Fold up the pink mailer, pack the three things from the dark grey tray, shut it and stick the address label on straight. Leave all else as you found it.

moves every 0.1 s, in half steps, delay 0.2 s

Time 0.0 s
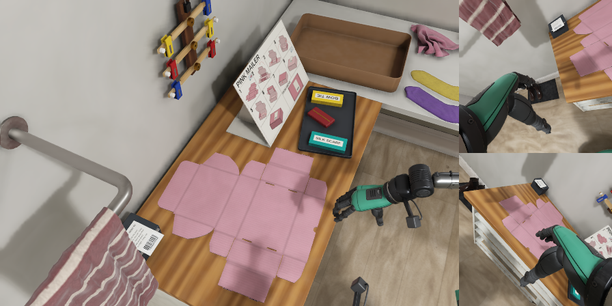C552 R582748387500600501401499517096t515488623i521606624m504606625r487607622l472604602e689692367 L534736304500600501598500483096t515512623i521394624m504394625r487393622l472396602e555705215

hold
R500494500 L503492499e499506502
R503480499e507502512 L503478499e498510506
R503462499501500503500e511496519 L504462501501500503500e502506511
R503450499e512486522 L504452501e505498513
R503440499e507470522 L503438499e510488514
R503444499e504466519 L501442498e513484513
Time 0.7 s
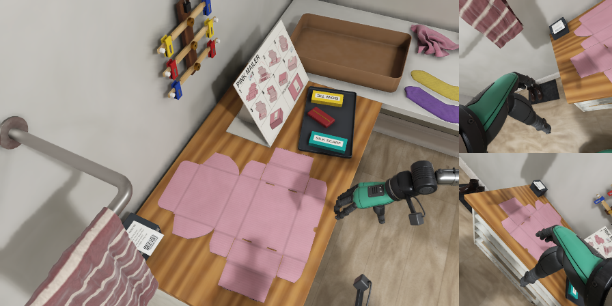C552 R582743387498600501401498517096t515488623i521606624m504606625r487607622l472604602e690692369 L534731304499600501598501483096t515512623i521394624m504394625r487393622l472396602e555707216

R500448500e502462516 L498450499e512480511
R498456499e500462514 L497458501e512478508
R498460499e501462513 L499460502e512478508
R500458500e499462512 L500458500e512480511
R500458500e499462512 L500460500e512484511
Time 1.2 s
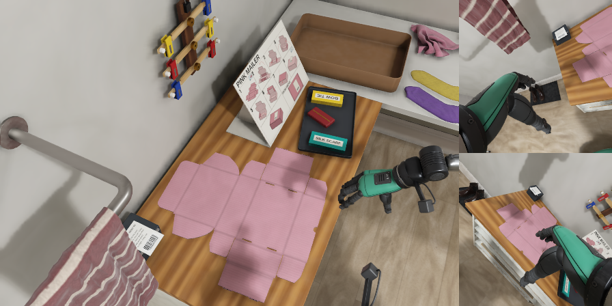C552 R583728386498600501402498517096t515488623i521606624m504606625r487607622l472604602e692682374 L534716304499600501598501483096t515512623i521394624m504394625r487393622l472396602e559701219

R498462499501500498500e497460512 L499466502e513490513
R497474501e498462511 L497476501e513498513
L497492501499500497500e508512513
Le504514508
hold
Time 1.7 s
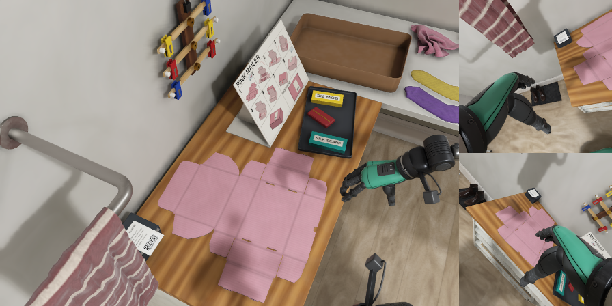C552 R582720387499600501402499517096t515488623i521606624m504606625r487607622l472604602e691673377 L534708304500600501598501483096t515512623i521394624m504394625r487393622l472396602e562699222

L498494499
hold
hold
B502496499
B505488496
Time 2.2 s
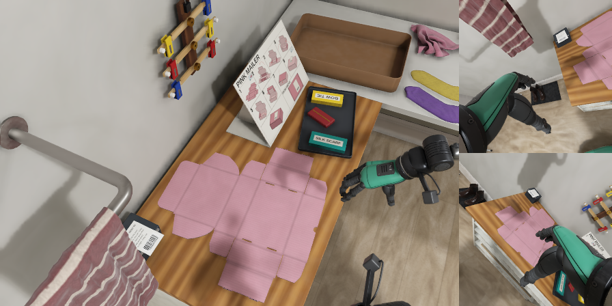C552 R582721387499600501402499517096t515488623i521606624m504606625r487607622l472604602e691673377 L534709304500600501598500483096t515512623i521394624m504394625r487393622l472396602e562700223

B509478493
R499504509498500499500 B512469490
B516461488
B519453486
B522447484
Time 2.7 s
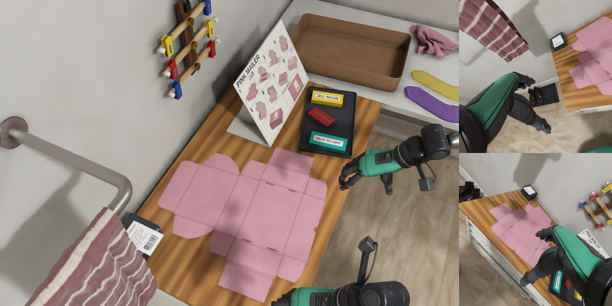C552 R583721397500600501402499519096t515488623i521606624m504606625r487607622l472604602e691673384 L533709316500600501598500481096t515512623i521394624m504394625r487393622l472396602e559700232

B524442482
B525438481
B526434480
B527432479
B528431479
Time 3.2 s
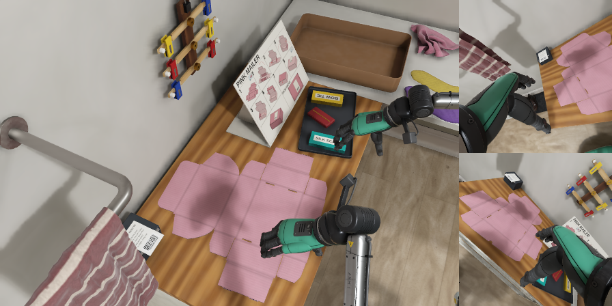C552 R585721436500600501403500526096t515488623i521606624m504606625r487607622l472604602e693673417 L529709358500600501597500474096t515512623i521394624m504394625r487393622l472396602e550700275

B527432479
B526434480
B525437481
B524442482
B521448483
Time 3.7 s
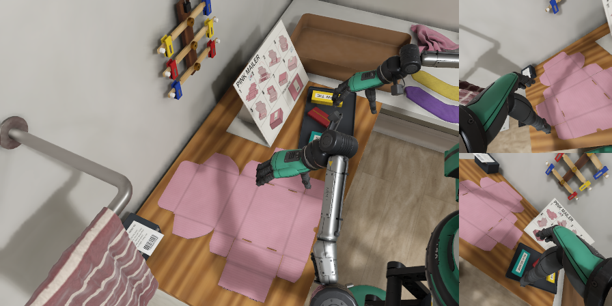C552 R591721477500600501406500533096t515488623i521606624m504606625r487607622l472604602e697673449 L530709403500600500594500467096t515512623i521394624m504394625r487393622l472396602e545700319

B518454486
B516461489
B513470491
B509479493
B505488496
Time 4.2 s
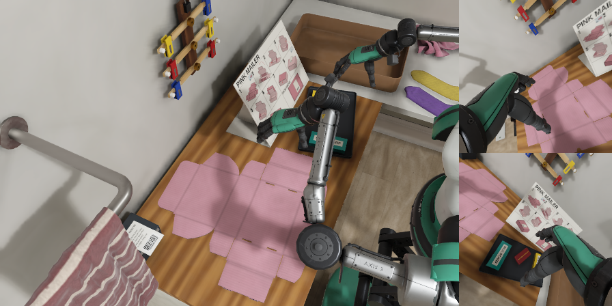C552 R597721504500600501407500537096t515488623i521606624m504606625r487607622l472604602e701673471 L532709433500600500593500463096t515512623i521394624m504394625r487393622l472396602e543700347

hold
R500496493
hold
hold
hold
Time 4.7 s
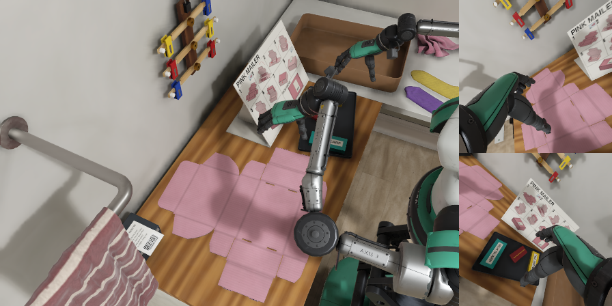C552 R598721506500600501408499538096t515488623i521606624m504606625r487607622l472604602e702673473 L532709436500600501592500462096t515512623i521394624m504394625r487393622l472396602e542700351

hold
hold
hold
hold
Lm500501500
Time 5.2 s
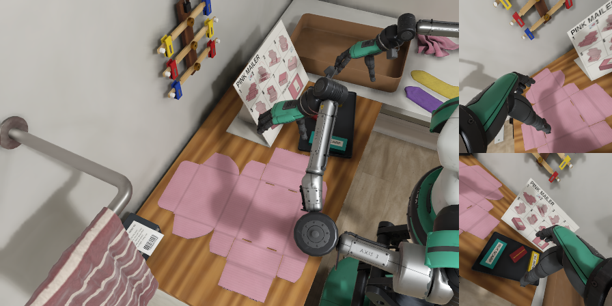C552 R598721507500600501408499538096t515488623i521606624m504606625r487607622l472604602e702673474 L532709436500600500592500462096t515512623i521394624m504394625r487393622l472396602e542700351

Li498500500m500512501r500507501l500501501
Li496500500m500543488r500533498l502518507
Li495500500m501558464r502562474l505549500
Lm502545454r502556453l507563474
Li498500500m502521464r503533451l505546452
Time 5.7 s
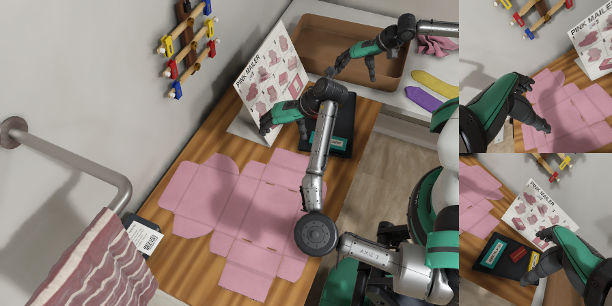C552 R598721507500600501408499538096t515488623i521606624m504606625r487607622l472604602e702673474 L532709436500600500592500462082t515512623i518394624m504435614r487428618l474416609e542700351

Lm501505484r502508471l503518460
Lm501502493l500501480
Lm500501495l501500496
Rm500499500 Lr500499496l501499497
Ri498500500m500488501r500494501l500499500
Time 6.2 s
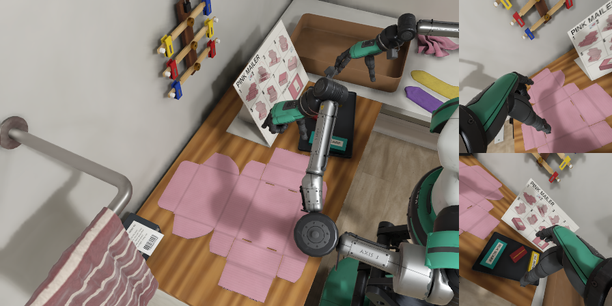C552 R598721507500600501408499538096t515488623i521606624m504606625r487607622l472604602e702673474 L532709436500600501592500462072t515512623i516395624m506456576r490461570l478462562e542700351

Ri496500500m500457488r500467498l502482507 Lr500500498
Ri495500500m502442464r502438474l505451500 Lr500500499
Rm502455454r502444453l507437475
Ri498500500m502479464r503467451l505454453
Rr502492471l503482460
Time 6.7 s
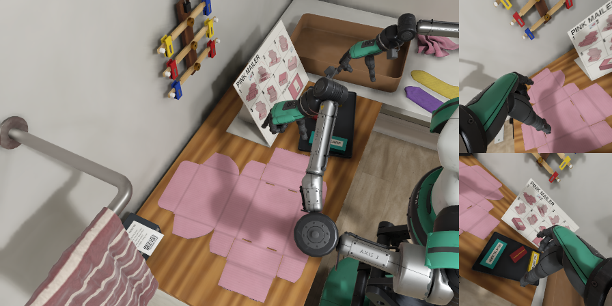C552 R598721507500600501408499538074t515488623i516605624m505549594r488547599l476556603e702673474 L532709436500600501592500462072t515512623i516394624m506457574r490460567l479461560e542700351

Rm500498493l500499479
Rm500499495l501500496
R484510494500494500500t500505501i499495501r500501496l501501496 L488514489500506500500t500495501i500504501e491502477
R455532482499482502500t500510501i499489501 L465542467502520501500t500490501i500510501e476516431
R428552471499470502500t500512501i500489501l500501498 L444568448502532501500t500489501i500511501e472536399
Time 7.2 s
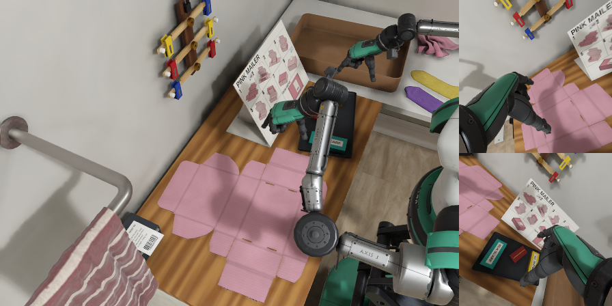C552 R598721507500600501407499538072t515488623i516605624m506544575r490539570l479538562e702673473 L532709436500600501592500462072t515512623i516395624m506457574r490460567l479461560e542700351

R415558465499466502500t500511499i500488496 L432580440503538499500t500489500i499513497
R412558465501466503500t500511494i500487488 L434580441503538499500t500489495i499513489e493564399
R416556467499466504500t500512487i501486483 L435576442502538501500t500488488i501514483e503562406
R420558468499466504500t500512484i501491486 L438576442502538501500t500488483i501510486
R420558468499466504500t500505491i501497493 L438576442502538501500t500494489i501503492
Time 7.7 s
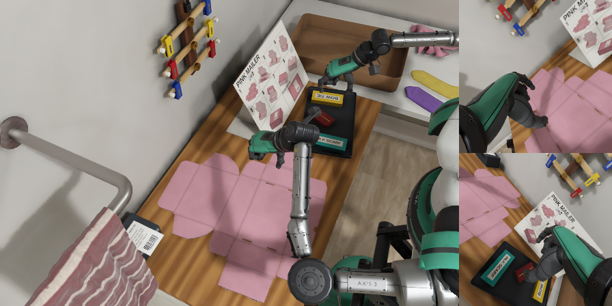C552 R579734499499600500401499513042t515506621i515584618m506543574r490540567l479539560e689682486 L518726423500600502578502437043t515494622i515416619m506457574r490460567l479461560e538710329

R419558467499466504500t500505493i500499498 L436576440503538502500t500495493i500502498
R416556467499466504500t500503498i500498499r500500499l500500499 L434578441504538501500t500497498i500503499r500500499l500500499
R416558467501466503500t500500499i500499500l501500500 L434578441504536501500t500499498i500501500
R416558467501466503500t500502499i500498500l501500500 L435576442502536501500t500498499i500502499
R416558467499466504500t501500499i500501501l500500501 L435576442502538501500t500500499i500499500
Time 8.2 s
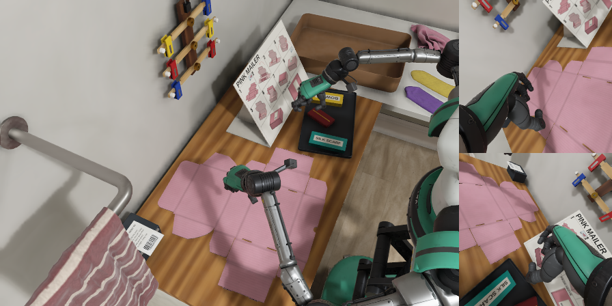C552 R555751490496600498402496479028t516516607i516576607m506543574r490540566l479539559e665705497 L500748407499600505550505414028t516484607i516424607m506457574r490460566l479461559e542722307

R417558469499468504500 L435576442503538502500
R417558469499468504500i500501500 L439574444503538502500
R416556467499466504500e400546474 L444570448502538504500
R416556467499466504500 L451572458502538504500
R416556470501466503500 L462584467503540502500
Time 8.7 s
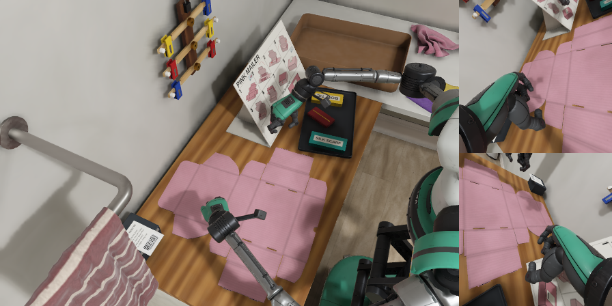C552 R536765482495600496411494454028t517517607i516577608m506543574r490540566l479539560e645720495 L485765394500600507523507403028t516483607i516424607m506457574r490460566l479461559e545726305

R416558470501468503500 L476578479502534501500
R415558469499468504500 L491546489
R430548475501474506500
R464524485502484504500
L501498498
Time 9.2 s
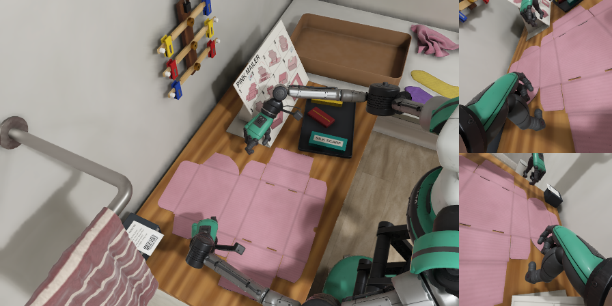C552 R513781473495600493430491429028t517517607i516577607m506543574r490540566l479539560e612728479 L478781388501600509498509400028t516483607i516423607m506457574r490460566l479461559e544729315

hold
R502500501
hold
R498504499 L498502499
R503530492 L501528496
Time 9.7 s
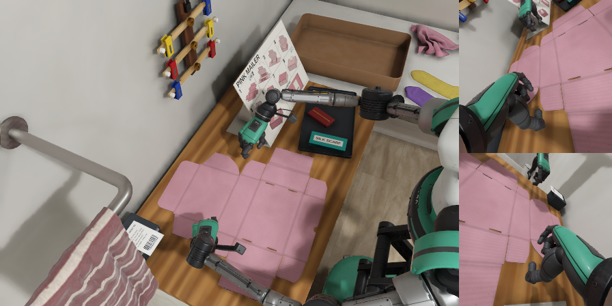C552 R512781473494600494432491427028t517517607i516577607m506543574r490540566l479539560e610728477 L478781388501600508499508400028t516483607i516423607m506457574r490460566l479461559e544729315

R507560486 L504558493
R506568487 L506568494
R502556497 L501554498
R500538500 L500540500
R502528501 L500528500
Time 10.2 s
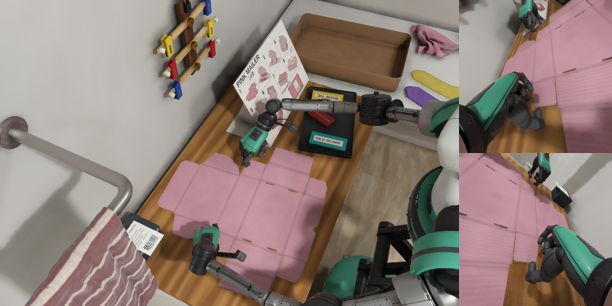C552 R513792471494600494432491427028t517517607i516577607m506543574r490540566l479539560e610731475 L479792387501600508499508400028t516483607i516423607m506457574r490460566l479461559e545732317

R501520498 L501520498
R501516498 L500514500
Rt499500500 L501514498
R500514500 L500514500500502500500
R500514500498500499500
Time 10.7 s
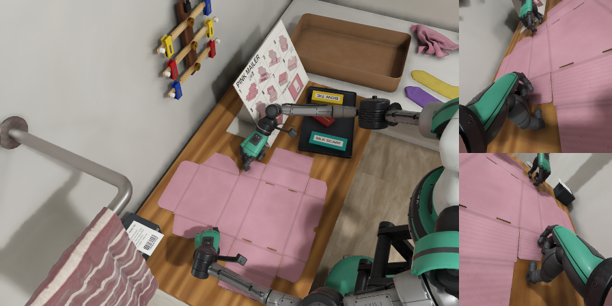C552 R513797471493600494432491427028t516517606i516577607m506543574r490540566l479539560e608733472 L479796387500600509499509400028t515483606i516423607m506457574r490460566l479461559e546733320

Lt502501500
R498514499
R496510495t501499500 L501510506
R493504488 L504504512t502501501
R492504483 L508504517t502501501
R493504481t501500500 L509504518
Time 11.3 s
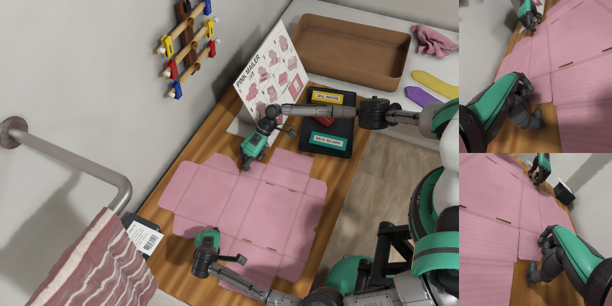C552 R513797470494600495432492427028t516517607i516577607m506543574r490540566l479539560e608733472 L479796387500600508498508400028t516483606i516423607m506457574r490460566l479461559e546733320

R493504481 L509504518
R493504478 L508504520t501500500
L508504520
R495504482 Lt502497499
R494504484t504504499
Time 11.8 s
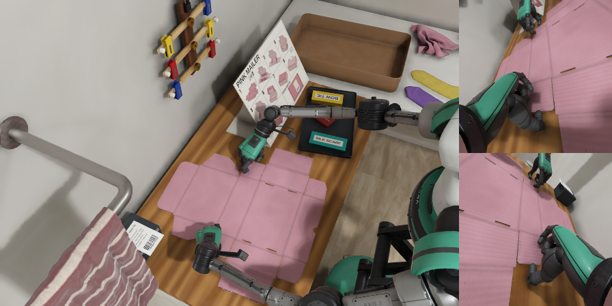C552 R512796468494600495432492427031t514514607i516577607m506543574r490540566l479539560e607733471 L480796390500600508498508400032t515487608i516423607m506457574r490460566l479461559e546733321

Rt504505498 Lt503494498
Rt505506498
L505506513t504493497
Rt505507497 L505504513t504492497
R496496485 L505498511
R496486485t506507497 L505488511t504493497
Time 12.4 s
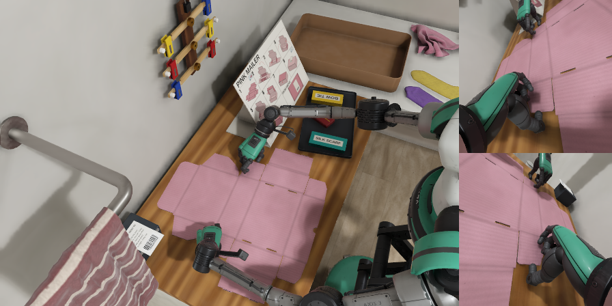C552 R512796468494600495432492427031t514514608i516577607m506543574r490540566l479539560e607733471 L480796390500600507498507400031t515486608i516423607m506457574r490460566l479461559e546733321

R494476484t506507496e505492511 L505478513t504493496e496492488
R492468480 L508468517503498499500
R490462472497504501500 L510462524503496499500
R487458465497508501500t503507495 L514458533503492499500t503493495
R482458459497514501500 L514460541503486499500
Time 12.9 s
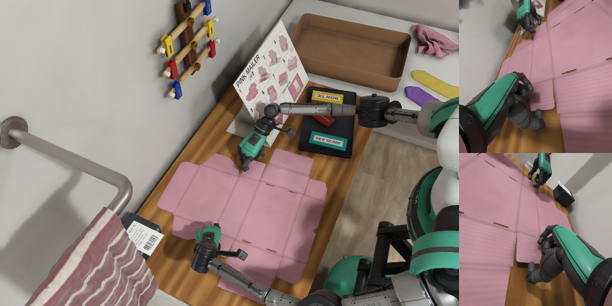C552 R512792468494600495432492427029t517516608i516577607m506543574r490540566l479539560e609731474 L480792390500600508498508400029t516484608i516423607m506457574r490460566l479461559e545732317

R477466456497522501500 L515464546503480499500
R474478453497526501500 L516478552502476497500t503496497
R474492456498526499500t501500499 L513490552501474498500
R474500456500526500500t500497501 L511500551501474498500t501503500
R474506456499526502500t499495502 L511506551502474501500t500505501
